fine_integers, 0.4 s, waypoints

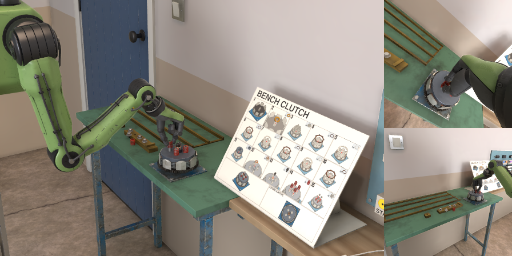R 479 -130 98, 1 -1 -100, 99 12 1, 4, tips 15 34 124, 16 60 126, 6 45 63, -10 42 56. Base. Camera -249 -1584 844, 45 80 -40, 88 -48 1
47925,-12999,9804,20717,23363,-37,364,1536,3406,12403,1615,6045,12553,643,4493,6278,-1006,4247,5626,0,0,0

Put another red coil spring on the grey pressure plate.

47925,-12999,9204,20911,23279,90,0,1584,4462,12074,1666,4986,12220,640,4494,6268,-1004,4177,5610,0,0,4
